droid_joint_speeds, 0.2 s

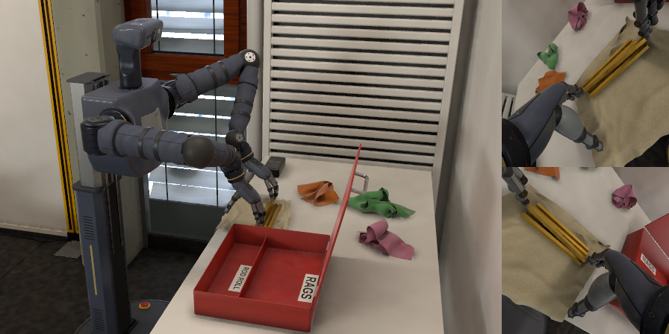R joints 92 9 -113 108 -119 73 -82, 422 41 847, -24 -9 -97, 96 14 -25, 96, tips 15 -12 123, 20 99 126, 4 106 125, -13 107 121, -28 104 102. L joints -61 136 17 135 19 -51 120, 403 250 835, -6 5 -100, -100 3 6, 96, tips 15 12 123, 21 -105 124, 4 -107 125, -13 -107 122, -28 -104 102. Torso joints 680. Base. Camera 1031 -1624 1747, -31 87 -38, 94 33 0

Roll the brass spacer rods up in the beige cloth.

[-0.01, 0.01, 0.00, -0.24, 0.06, -0.11, -0.23, 0.00, 0.000, 0.000, 0.000, 0.004, -0.010, 0.003, 0.000, 0.000, 0.000, 0.000, 0.000, 0.000, 0.000, 0.000, 0.000, -0.01, 0.10, 0.07, -0.22, 0.15, 0.18, -0.06, 0.00, 0.000, 0.000, 0.000, -0.001, 0.017, 0.003, 0.000, 0.000, 0.000, 0.000, 0.000, 0.000, 0.000, 0.000, 0.000, 0.000, 0.000, 0.000, 0.00]
